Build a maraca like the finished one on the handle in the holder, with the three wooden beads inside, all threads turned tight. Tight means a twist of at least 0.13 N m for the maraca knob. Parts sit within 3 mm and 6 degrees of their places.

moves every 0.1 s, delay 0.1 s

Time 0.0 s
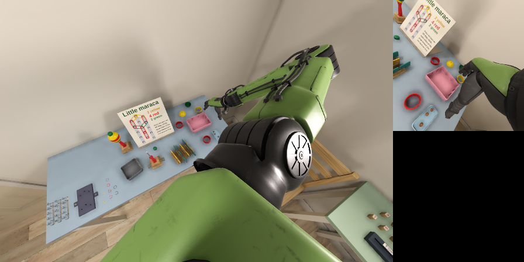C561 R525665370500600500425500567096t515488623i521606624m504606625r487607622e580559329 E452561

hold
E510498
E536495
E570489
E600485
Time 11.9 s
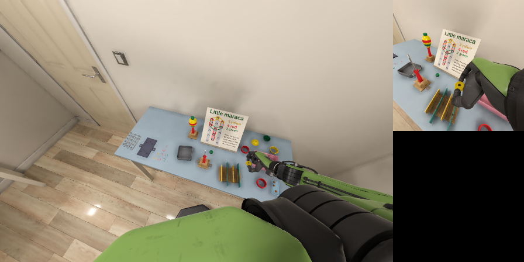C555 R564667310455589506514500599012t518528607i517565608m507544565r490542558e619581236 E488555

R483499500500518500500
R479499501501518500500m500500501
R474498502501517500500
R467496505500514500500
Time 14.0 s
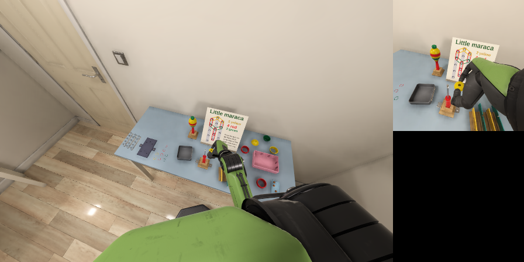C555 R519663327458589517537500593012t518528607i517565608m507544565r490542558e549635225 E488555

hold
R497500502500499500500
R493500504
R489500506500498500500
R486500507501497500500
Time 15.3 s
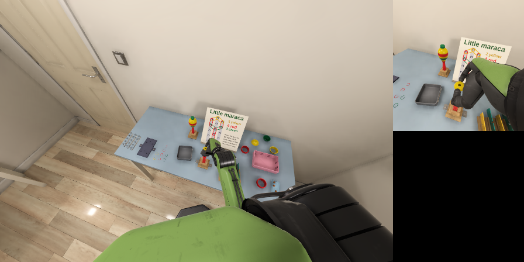C555 R511666331457589514532500595012t518528607i517565608m507544565r490542558e541636229 E488555

R500503500
R500503500
hold
R500502500
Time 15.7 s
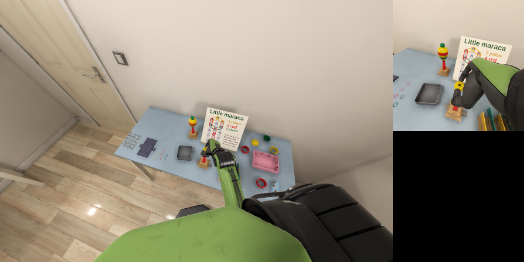C555 R511668331457589514532500595012t518528607i517565608m507544565r490542558e541636229 E488555

hold
hold
hold
R500508500
R500517500
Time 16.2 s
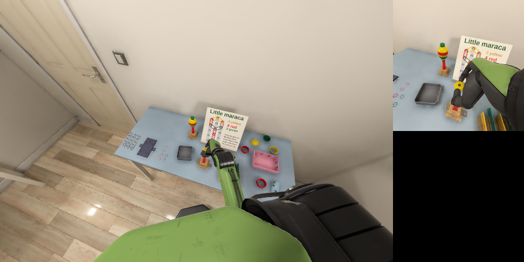C555 R511669331457589514532500595012t518528607i517565608m507544565r490542558e541636229 E488555

R500525499
R500528500
R500528500
R500525500
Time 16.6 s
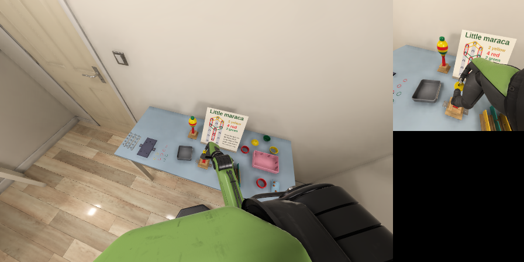C555 R511680331457589514532500595012t518528607i517565608m507544565r490542558e541636228 E488555

R501522500
R501519500
R501515500
R500511500
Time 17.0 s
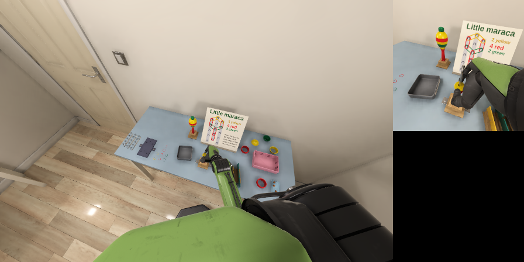C555 R511688331457589514532500595012t518528607i517565608m507544565r490542558e541636229 E488555

R500506500
R500503500
hold
Rt500502499
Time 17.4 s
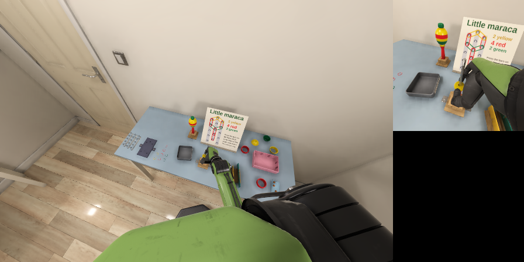C555 R511690331457589515532500595012t518528606i517565608m507544565r490542558e541636229 E488555

Ri501494498m500500499
Rt500503499i501493497m500500498r500501499
hold
Rt500501503i500497504
Rt501492512i498512515m500500503r500499501
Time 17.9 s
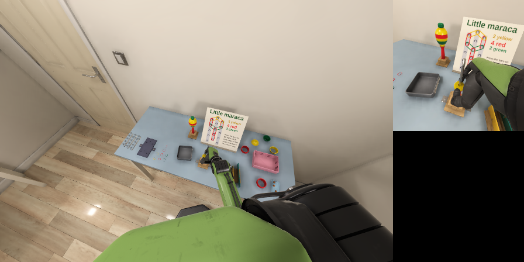C555 R511690331457589515532500595012t519528607i518564608m507544564r490543557e541636229 E488555

Rt498476518i496531517m500500506r500498504
Rt497465513i498538509m500501507r500499505
Rt498474505m500500506r500499506
Rt498485498m500499505r500499505
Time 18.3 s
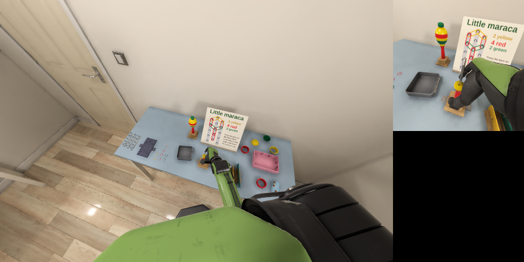C555 R511690331457589514532500595059t517498625i514600625m507545570r490541561e541636229 E488555

Rt499493498i501503499r500499504
hold
hold
hold
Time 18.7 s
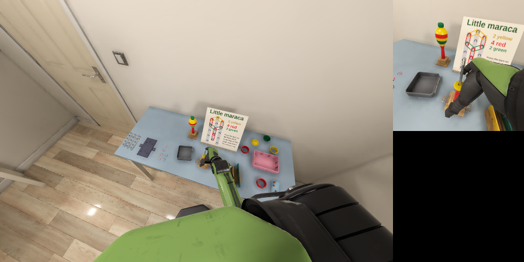C555 R511690331457589514532500595071t515488623i515604624m507543574r490540566e541636229 E488555

hold
hold
hold
hold
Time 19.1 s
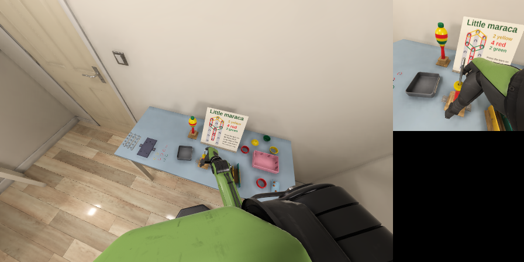C555 R511690331457589514532500595071t515488623i515603624m507543574r490540566e541636229 E488555

hold
hold
R506488498500501500500t500513502i500492501
R513475496500503500500t500517502i500488501
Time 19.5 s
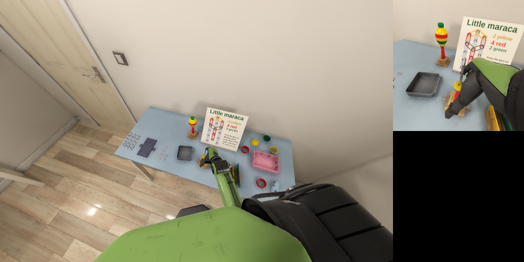C555 R512688330457589515532500595067t515491624i515601625m507543574r490540566e542636228 E488555

R523468497500505500500i500490500
R532467501500508501500t500508500i500495499
R540470505501510501500t500502499
R545474508501512502500t500499500
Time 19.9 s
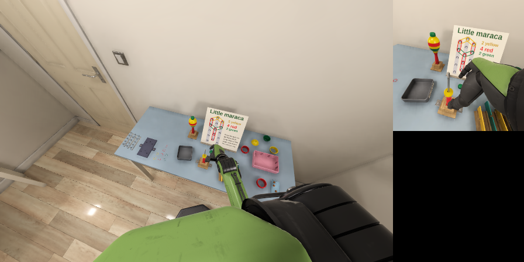C555 R524675331458589519542500591046t516506625i515590626m507543574r490540566e554635227 E488555

R548477510501513502500t500503500i500496500m500500499r500500499
R549478512501514502500t500502500i500499500m499500500r501500500
R550478513501515502500i500499500
R550479514501516502500t500508500i500493500m500500499r500500499
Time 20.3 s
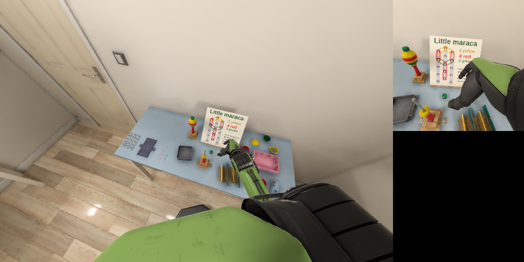C555 R541667335460587528557500582044t516507625i515588626m506543574r490540566e576629232 E488555

R549480515501517502500t499501500i500499500m500500501r499500500
R548481516502517502500t500506500i500494500m500500499r500500499
R545482517502517502500t500496500i500503500m500500501r500500501
R542485516502517501500
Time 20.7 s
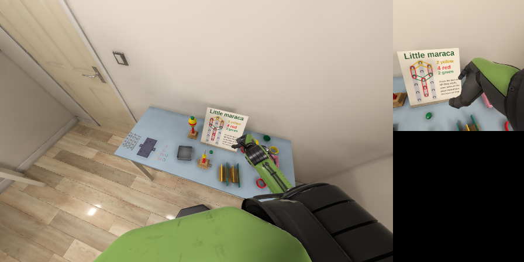C555 R564658342466585540577500564037t515512625i515583626m506543574r490540565e593619239 E488555

R536489517502515501500
R530494516502512501500
R518497510501507501500
R508498504501503500500
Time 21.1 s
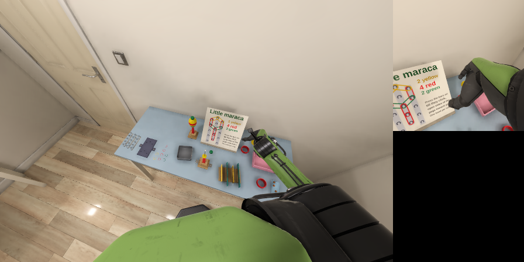C555 R576656347472583548587500550043t515507625i515587626m506543574r490540566e598614244 E488555

hold
hold
hold
R499504500e499504500
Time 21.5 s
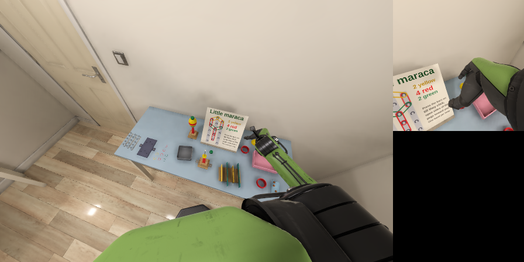C555 R576655348472583548587500550043t515507625i515587626m506543574r490540566e599614244 E488555

R499510500e499510500
R499516500e499517500
R500522500e499521500
R500527500e498525499
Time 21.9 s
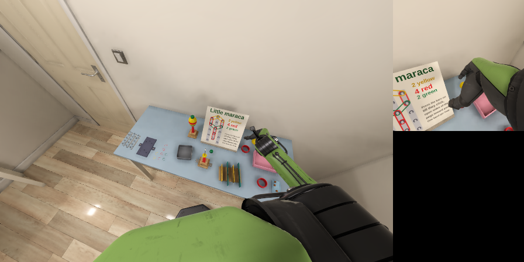C555 R576655348472583548587500550043t515507625i515587626m506543574r490540566e598614244 E488555

R500530500e497527499
R499527500e498525500
R499524500e499524500
R499524499e499524500
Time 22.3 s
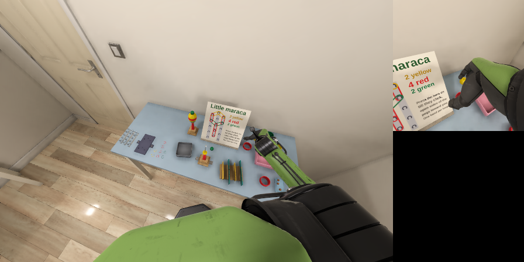C555 R576657348472583548587501550043t515507625i515587626m506543574r490540566e598616244 E488555

R500523499e500523500
R500523499e500523500
R499524500e499524500
R499525500e498525500
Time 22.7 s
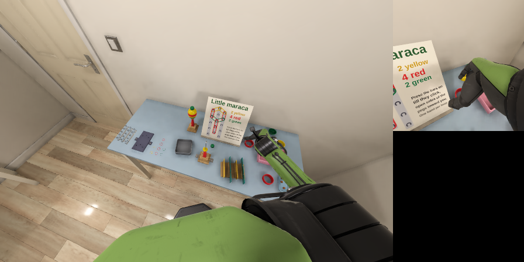C555 R576657348472583548587501550043t515507625i515587626m506543574r490540566e598614244 E488555

R499523500e499524500
R500521500e501523500
R500517500e502521501
R500511500e501514501
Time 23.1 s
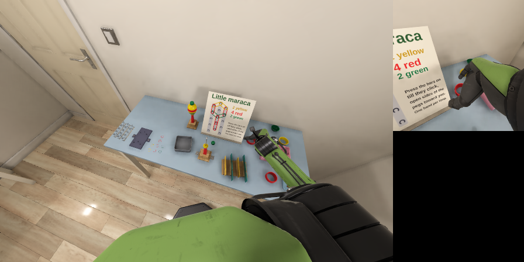C555 R576656348472583548587500550043t515507625i515587626m506543574r490540566e598614244 E488555

hold
hold
R512499500501505501500
R527499501501509501500
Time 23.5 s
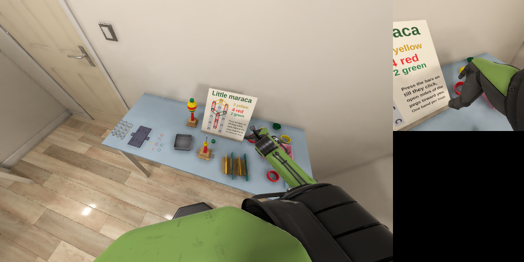C555 R577655348473583548587500549043t515507625i515587626m506543574r490540566e599613244 E488555

R540501505502512501500
R546503509503514501500
R549505513503515501500
R549505516503515501500
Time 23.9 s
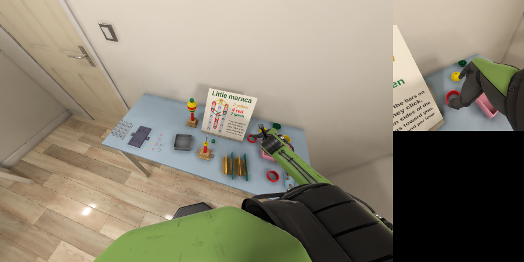C555 R596656351482581556595500530043t515507625i515587626m506543574r490540566e605607247 E488555

R549506518503515501500
R548506518503514501500
R544506518502512500500
R539506517502509500500
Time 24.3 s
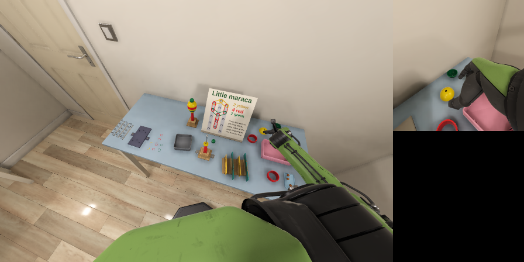C555 R614659358491578562599501513043t515507625i515587626m506543574r490540566e603608254 E488555

R533506516501506500500
R528505514501504500500
R521505512
R515505510
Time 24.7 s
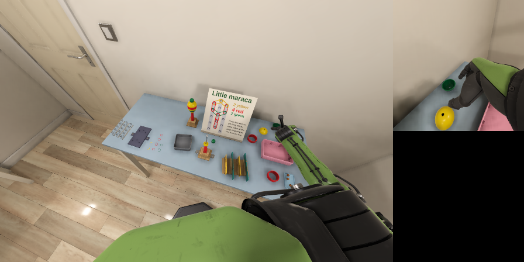C555 R627662365496577564600500505043t515507625i515587626m506543574r490540566e600609261 E488555

R508503506
R504501503500499500500
hold
hold
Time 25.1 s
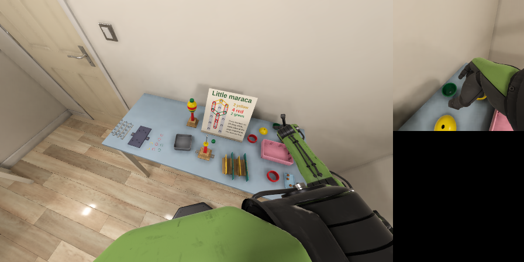C555 R630663367496577564600500505043t515507625i515587626m506543574r490540566e599610263 E488555

R500499500500500500500
hold
hold
R507508507500498500500
R513516514500497500500
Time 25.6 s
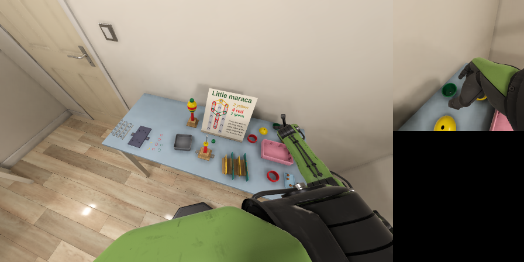C555 R631664368496577564600500507043t515507625i515587626m506543574r490540566e598610265 E488555

R511521518500495500500
R505520518500494500500
R501517515500495500500
R500512510500496500500t500503500i500498500
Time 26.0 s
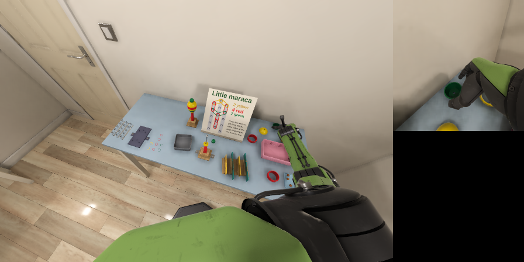C555 R633673376491577563599500514043t515507625i515587626m506543574r490540566e591612275 E488555

R500506505t500504500i500497500
R500502502
R500500501t500503500i500497500
Rt500503500i500497500
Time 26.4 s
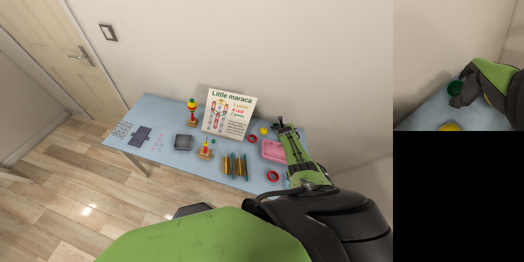C555 R633675377490577563599500516038t515511625i515584626m506543574r490540566e589612278 E488555

Ri500497500
Rt500503500i500496500
Rt500503500i500496500
Rt500504500i500495500
Rt500499500i500499500
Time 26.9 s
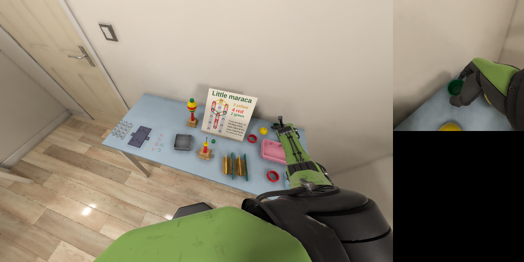C555 R633675377490577563599500516032t515514625i515578626m506543574r490540566e589612278 E488555

Rt500504499i500495499m500500499r500500499
Rt501508499i501491499m500500497r500500497
Rt501512498i501489498
Rm500500497r500500497
Rt501513498i501488498m500500497r500500497
R499498500m500500497
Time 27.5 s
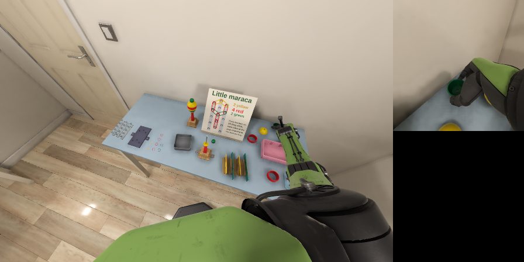C555 R633675377490577563599500516030t515516624i515577625m506544570r490540562e589612278 E488555

R498488499500502500500m500500497r500500497
R495476497500504500500m500500497
R489469494500505500500t500512499m500500497r500501497
R482468490500505500500
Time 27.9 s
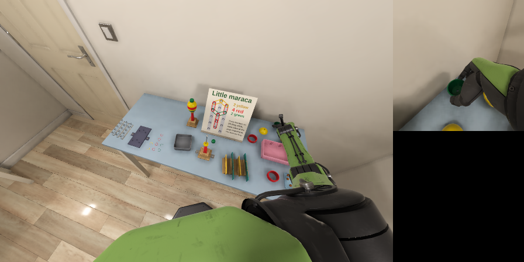C555 R631666375493577564599500511029t515516624i515577625m506544566r490541559e593611272 E488555

R476467488500505500500m500500497r500501498
R472464487500506500500
R468462488500506500500
R466461488500506500500m500501499r500501499
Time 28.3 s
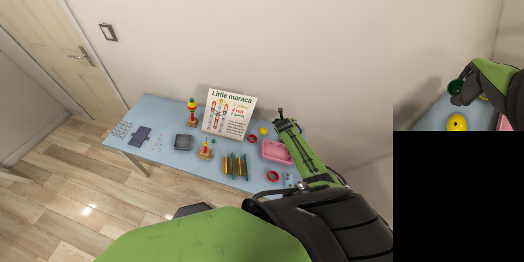C555 R622653371498577564600500503029t515516624i515577625m506544564r490541557e599609265 E488555

R464460489500504500500
R463460490500503500500
R462461492500501500500
R460462495500498501500
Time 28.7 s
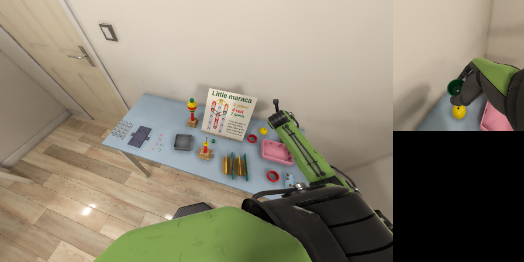C555 R608637366502577564600500498030t515516624i515577625m506545563r490542556e600608265 E488555

R459464497500495500500
R458465500500492500500
R457467503500490500500
R456469506500487500500
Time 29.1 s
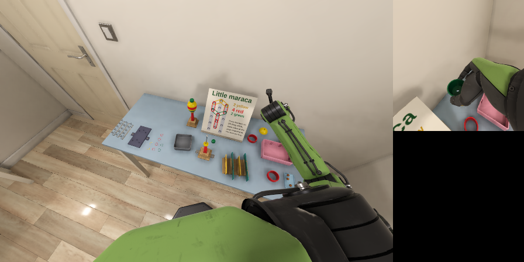C555 R591622365496577564600500506030t515516624i515577625m506545563r490542556e595611270 E488555

R455473511500485500500
R454478515500483500500t502512498r500501500
R455485517500483500500
R457490516500483500500
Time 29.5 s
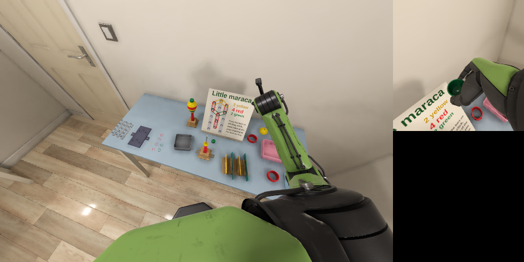C555 R570611370481577561595500530030t515516624i515577625m506545563r490543556e583616278 E488555

R461493513500485500500
R467495508500488500500
R479498504500493501500
hold
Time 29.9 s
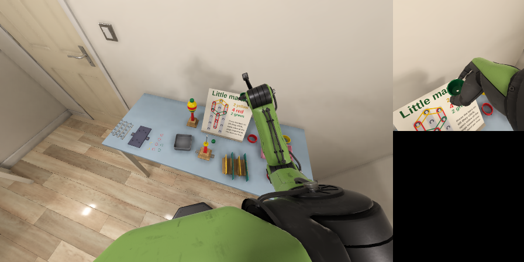C555 R557609374471577557589500546030t515516624i515577625m506545563r490543556e573619283 E488555

hold
hold
B497500500
B488500500
